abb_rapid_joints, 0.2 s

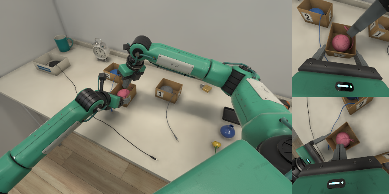R joints 63 46 -60 101 -106 81 37, 642 -214 878, 24 28 -93, 22 -95 -23, 1. L joints 54 10 -69 91 -143 54 22, 634 -169 824, 47 -61 -64, -79 -61 0, 88. Torso joints 559. Camera 127 -40 1351, 61 -33 -72, -48 -88 0
T_ROB_R: MoveAbsJ [63.3,46.4,-60.1,101.1,-105.9,80.9,37.0], vmax, fine, tool0;
T_ROB_R: g_MoveTo 0.9;
T_ROB_L: MoveAbsJ [54.5,9.6,-69.2,90.8,-143.2,54.1,22.2], vmax, fine, tool0;
T_ROB_L: g_MoveTo 87.9;
Set_torso [559.0];

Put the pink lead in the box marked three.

T_ROB_R: MoveAbsJ [63.9,44.4,-60.6,96.9,-100.9,80.0,15.4], vmax, fine, tool0;
T_ROB_R: g_MoveTo 0.0;
T_ROB_L: MoveAbsJ [54.5,9.6,-69.2,90.8,-143.1,54.2,22.2], vmax, fine, tool0;
T_ROB_L: g_MoveTo 82.8;
